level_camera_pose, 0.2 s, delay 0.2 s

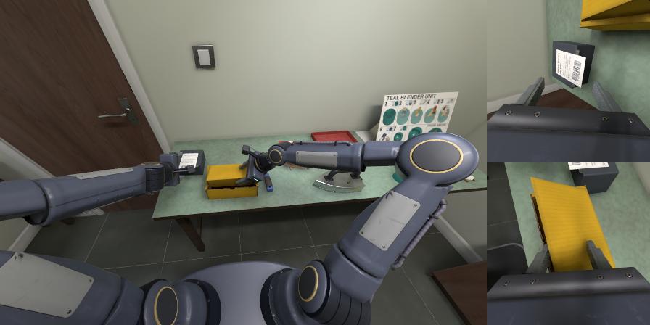R -12 531 422, -59 77 23, 14 -18 97, 62. L -261 499 443, -3 64 76, 2 77 -64, 84. Base. Camera 645, 0 73 68, 100 0 0
R497633356441577523514482597062 L435625361497564576502577436084 B500500500

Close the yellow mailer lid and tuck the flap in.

R498633353442581509515500599087 L434626363497564576502576436084
